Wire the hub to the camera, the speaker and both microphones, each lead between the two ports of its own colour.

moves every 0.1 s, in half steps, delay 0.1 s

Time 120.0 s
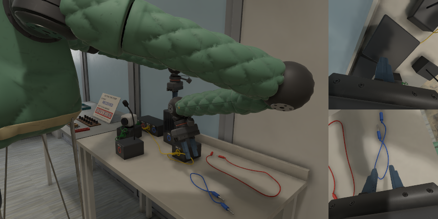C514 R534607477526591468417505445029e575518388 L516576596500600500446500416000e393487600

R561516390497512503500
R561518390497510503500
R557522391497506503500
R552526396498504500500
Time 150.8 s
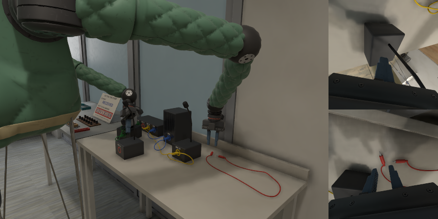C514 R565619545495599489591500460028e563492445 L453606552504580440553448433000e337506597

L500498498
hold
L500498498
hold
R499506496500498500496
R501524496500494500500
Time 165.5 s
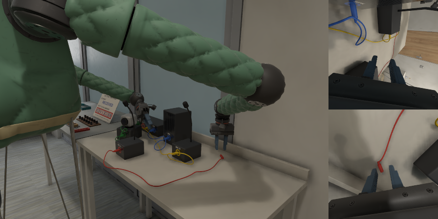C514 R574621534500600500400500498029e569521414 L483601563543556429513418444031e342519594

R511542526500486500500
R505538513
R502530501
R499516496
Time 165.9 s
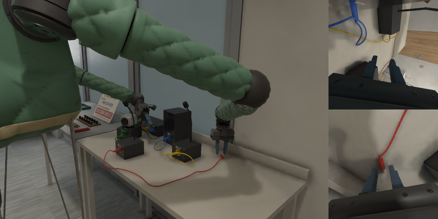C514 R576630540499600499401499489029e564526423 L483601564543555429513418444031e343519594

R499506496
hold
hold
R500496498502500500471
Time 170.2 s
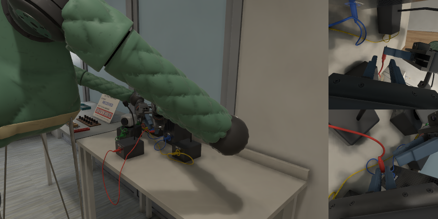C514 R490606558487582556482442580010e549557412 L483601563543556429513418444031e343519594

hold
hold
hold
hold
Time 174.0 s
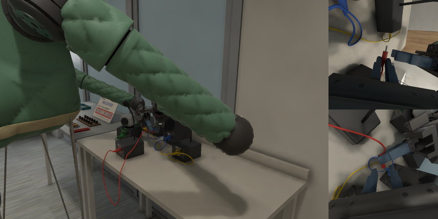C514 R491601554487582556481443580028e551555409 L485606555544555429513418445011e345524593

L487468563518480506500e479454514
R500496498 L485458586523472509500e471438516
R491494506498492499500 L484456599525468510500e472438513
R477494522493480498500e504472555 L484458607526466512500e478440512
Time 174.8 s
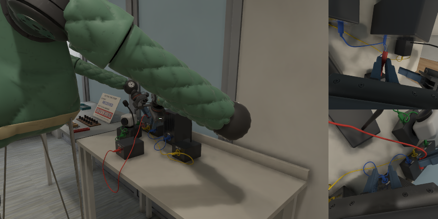C514 R484599561478587545461450577023e552547423 L479595592554577467545440434011e333502597

R480482551484444487496 L460518603508490506500e502504500
R485480547486442485500 L449522593507494502500e497512497
R492482541488444485497 L440522581504496501500e490514494
R496482542489444482500 L434522574502496501500e490514494
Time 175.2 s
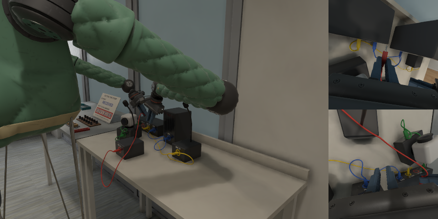C514 R480596574472593523427464558015e548534446 L470599616553581476553446435011e330500596

R500488541493446481497 L442518556502496501500e493510496
R503490545495444481500 L456512540502498501500
R505496542495444481500 L474506521
R505496546497444480500 L489500507
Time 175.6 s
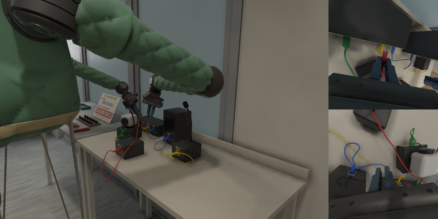C514 R479594584479598506405478524009e540523464 L458604630553582478555447435011e325501594

R505502546501444479491
R508506548503446479500
R512508548505444478500
R515510550507444480500
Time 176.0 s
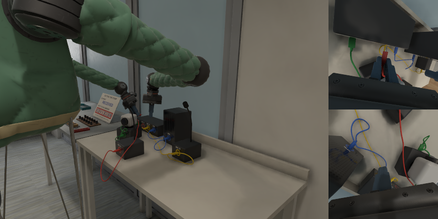C514 R481595595493600499402493483000e529516478 L456605631553582478555447435011e324501594

R520514553510444481500
R523516552512444481500
R527518551512444482500
R529520550514444484500
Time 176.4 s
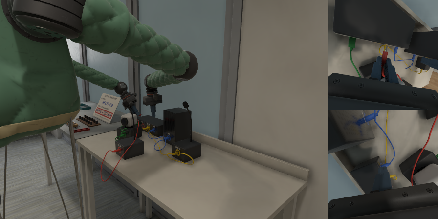C514 R485599607507600505418509444000e520512486 L456605631553582478555447435011e324501594

R534522545517446485500
R537522540517446487500
R535518530515456492500
R524512521511468495500
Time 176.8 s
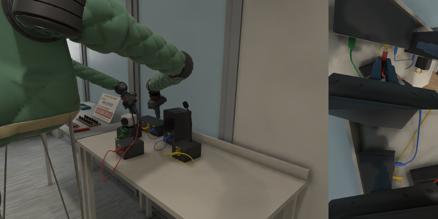C514 R492604618513597520449523417000e516512488 L456605631553582478555447435011e324501594

R515506511509480496500
hold
R500496498502498500500
hold
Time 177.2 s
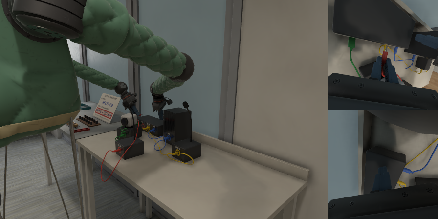C514 R496607621512596527464530412000e517514487 L456605631553582478555447435011e324501594

R499496496
hold
hold
L501494496
hold
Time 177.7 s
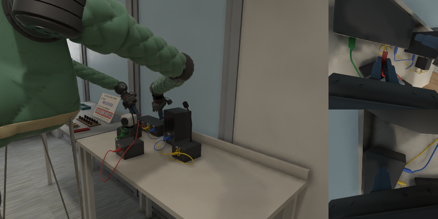C514 R496607621511595527464530412000e517514487 L456605631553582478555447435011e324501594

hold
hold
R497508497 L497518497500498500500
R497522497500498500500 L497540495
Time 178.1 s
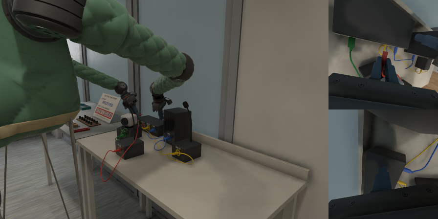C514 R496607621511595528464530412000e517514487 L456605631553582479555447435011e324501594

R497528497 L497552495500498502500
R500522498500498500500 L495552497
R499514496 L497548497502498500500
R499506496 L499542496502498500500
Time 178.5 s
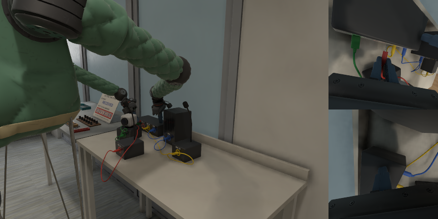C514 R495613622511596527465529411000e514517488 L455617630553582479556448436011e327506594

R499502496 L501534496e533528502
R499502496 L501526498
R499504496 L502512500
R499508496
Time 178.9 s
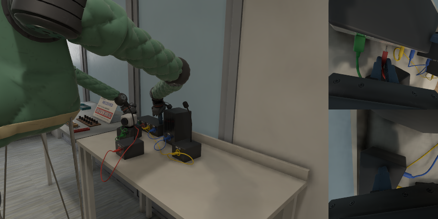C514 R495614622511596528465530411000e513518488 L456624630553582480557448436011e330509594

R499516494
R499524494 L500498498
hold
hold
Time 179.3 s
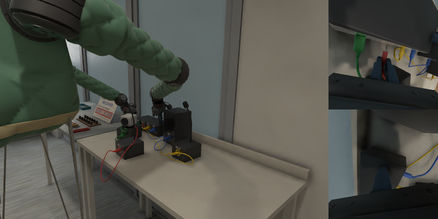C514 R495614622511595528465530411000e512518488 L456624630553582480557448436011e330510594

hold
hold
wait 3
L500496500
hold
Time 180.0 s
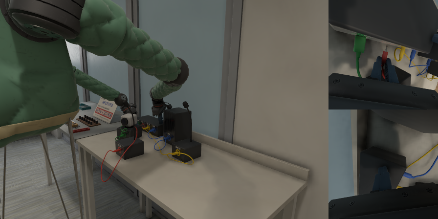C514 R495614622511595528465530411000e512518488 L456625630553582480557448436011e331510594

L500496498
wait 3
L502496500
L504496501
L507496502
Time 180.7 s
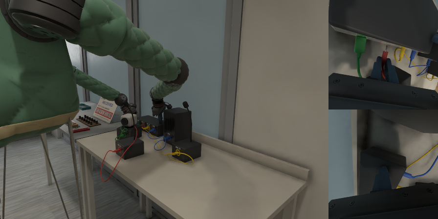C514 R495614622511595528465530411000e512518488 L456624631553582480557448436011e331510594

L509496504
L509496504
L507496504
L507496504
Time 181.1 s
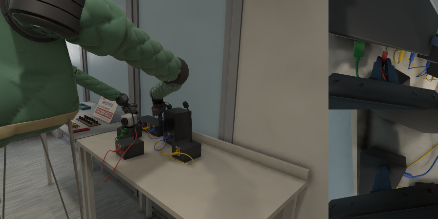C514 R495614622511595528465530411000e512518488 L458625632553582480557448436011e333511594

L508496506
L510496506
L510496508
L510496508
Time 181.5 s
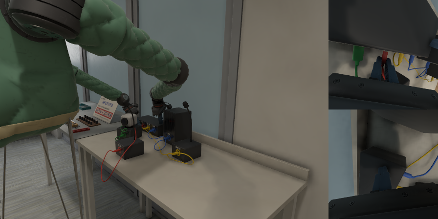C514 R495614622511595528465530411000e512518488 L459624633553583479557448436011e334512594

L511496510
L513496509
L513496509
L513496509501498498500
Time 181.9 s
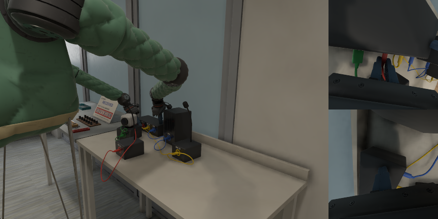C514 R495614622511595528465530411000e512519488 L459625634552583478557448436011e335512594

hold
hold
hold
L502494501
R498526492 L497494497
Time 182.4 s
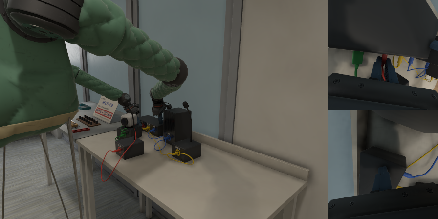C514 R495614622511595528465530411000e511519488 L460625634552583478557447437011e336513594

L497494495
L497494495
hold
hold
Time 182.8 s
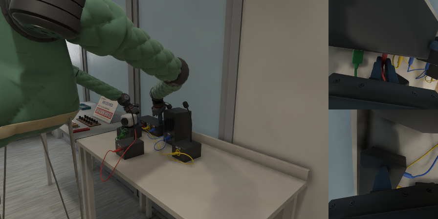C514 R495614622511595528465530411000e512518488 L460625634553582479557448436011e335512594

L499494496
L500494498500500500518
hold
hold
hold
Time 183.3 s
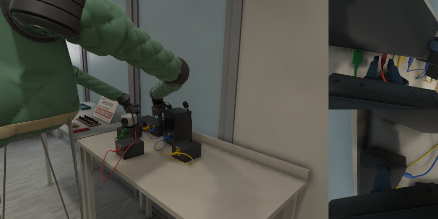C514 R495614622511595528465530411000e513518488 L459624634553582480557448437029e334512594

R499522494 L498496499
R499502494 L495476503
R499478494499500502510 L485452508500500500510e493480504
R492444492 L472424505e474462503
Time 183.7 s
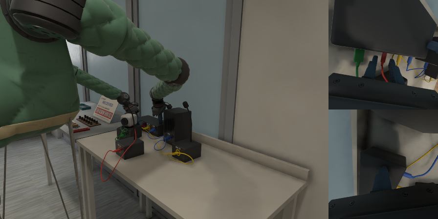C514 R495614622511596528465530411000e513518488 L459622635553582479557448437038e333511594

R485412483500500500538 L463400501502500500516
R482402461 L467388517
R484402444500500500538 L478384536500502500515
R491406432 L489384552e506472507
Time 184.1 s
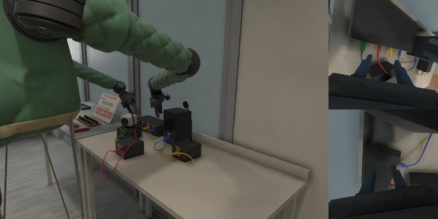C514 R492596617511595528465530411048e522509485 L452601639553582480557448436065e322500594

R496412429500500500518 L492388560498500500507
R498416428 L495392561
R496416427 L492390560
R494416427e539472467 L490390556
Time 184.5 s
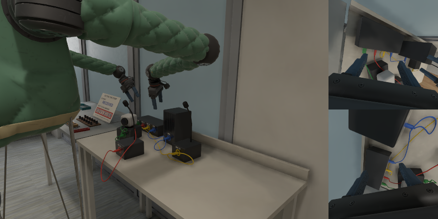C514 R491577602511595529465531411077e538497475 L450577652553582479557447437077e320493594

R493420434e532476471 L490396550
R495438448e520478482 L493420539
R497460464 L496448526
R499480482 L497474513
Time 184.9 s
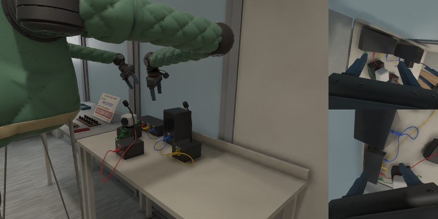C514 R490563589511595528465531411077e548488467 L448558662553582479557447437077e320488595

L499490502
hold
hold
hold
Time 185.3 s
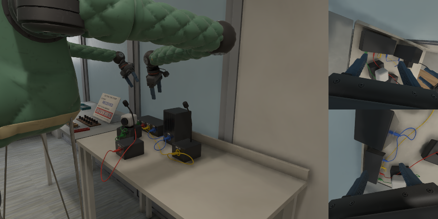C514 R490562588511595528465530411077e550487465 L448556664553582479557447437077e321487595

hold
R499496494 L500496494
R499496494 L500496494
hold
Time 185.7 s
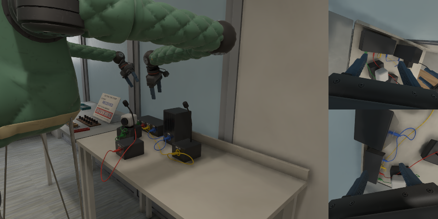C514 R490561588511595528465530411077e550487465 L448556663553582479557447437077e320487595

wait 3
L499496494
hold
L499496496
hold
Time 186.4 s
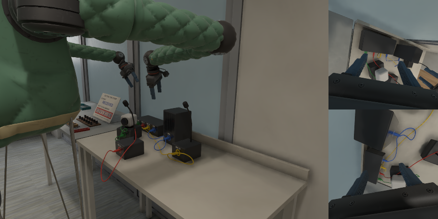C514 R490561588511595528465530411077e550487465 L448556663553582479557447437077e320487595

hold
hold
hold
hold
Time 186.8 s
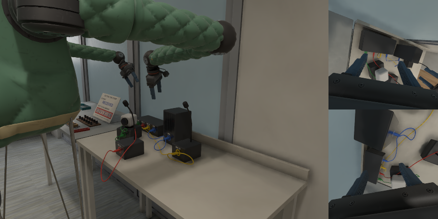C514 R490561588511595528465530411077e550487465 L448556663553582479557447437077e320487595

hold
hold
hold
hold
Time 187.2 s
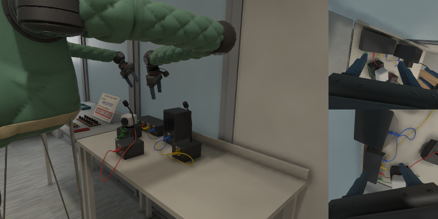C514 R490562588511595528465530411077e550487465 L448556663553582479557447437077e320487595

done
